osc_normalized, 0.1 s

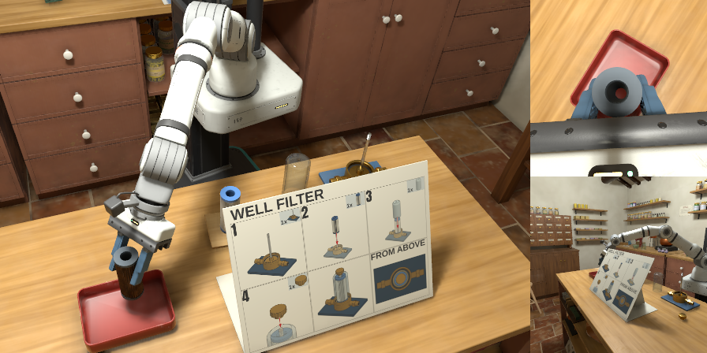R 659 -553 127, 23 -50 -84, -90 -43 1, 43. Camera 1261 -674 956, -59 40 -70, 51 86 6

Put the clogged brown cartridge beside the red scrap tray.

[0.000, 0.000, -0.062, 0.000, 0.000, 0.000, 0.40]
